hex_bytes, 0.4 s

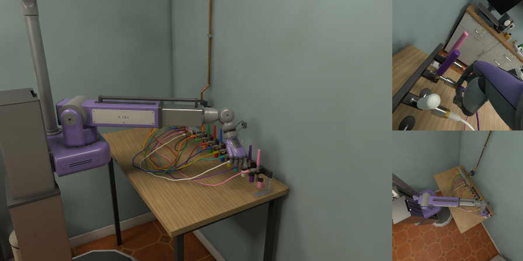R 184 641 1193, -1 99 13, 39 13 -91, 0, tips 13 39 104, 19 57 103, 7 33 70, -8 29 65, -17 31 57. Base. Camera 742, 0 36 93, 100 0 0

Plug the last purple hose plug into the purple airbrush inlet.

7898287F7800800800FFF800800800800800800800800800800800800800800800803800803
